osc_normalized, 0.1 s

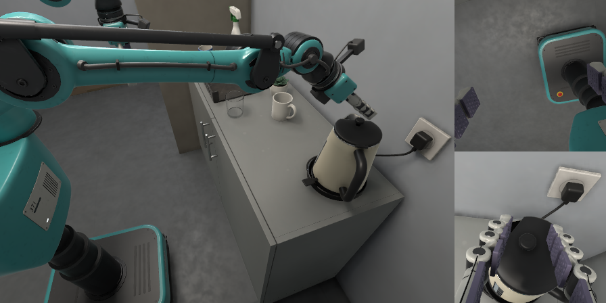R 974 -106 284, 76 -2 -65, -2 -100 0, 43. L 412 248 293, 0 0 -100, 0 -100 0, 116. Camera 546 -504 657, 13 68 -72, 97 -25 -6

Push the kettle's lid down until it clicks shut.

[-0.080, -0.008, 0.125, 0.000, 0.000, 0.000, -0.43, -0.007, 0.001, 0.002, 0.000, 0.000, 0.000, -1.00]
